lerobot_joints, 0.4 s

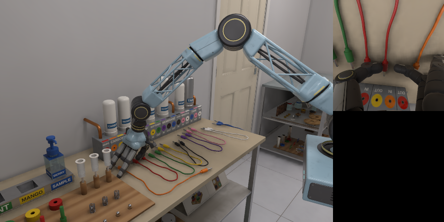R joints 0 51 18 88 -33 36 -45, 852 140 812, 20 -5 -98, 17 99 -1, 26, tips 0 -26 158, 30 118 163, 0 23 160, -30 122 159. Torso joints 455. Base. Camera 243 988 1415, 44 -84 -33, -89 -46 0
{"j1.pos": 0.3, "j2.pos": 50.6, "j3.pos": 18.2, "j4.pos": 87.6, "j5.pos": -32.5, "j6.pos": 36.3, "j7.pos": -44.8, "grip.pos": 17, "thumb_x.pos": 0.0, "thumb_y.pos": -25.9, "thumb_z.pos": 157.6, "index_x.pos": 30.3, "index_y.pos": 117.7, "index_z.pos": 163.1, "middle_x.pos": 0.0, "middle_y.pos": 23.0, "middle_z.pos": 159.8, "ring_x.pos": -30.3, "ring_y.pos": 122.1, "ring_z.pos": 159.3, "t1.pos": 455.2, "forward.pos": 0.0, "left.pos": 0.0, "turn_left.pos": 0.0}

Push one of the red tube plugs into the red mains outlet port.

{"j1.pos": 1.2, "j2.pos": 51.6, "j3.pos": 19.2, "j4.pos": 88.1, "j5.pos": -31.6, "j6.pos": 32.9, "j7.pos": -44.6, "grip.pos": 17, "thumb_x.pos": 0.0, "thumb_y.pos": -26.0, "thumb_z.pos": 157.9, "index_x.pos": 30.3, "index_y.pos": 126.4, "index_z.pos": 154.9, "middle_x.pos": 0.0, "middle_y.pos": 23.4, "middle_z.pos": 160.5, "ring_x.pos": -30.3, "ring_y.pos": 125.5, "ring_z.pos": 156.0, "t1.pos": 454.3, "forward.pos": 0.0, "left.pos": 0.0, "turn_left.pos": 0.0}
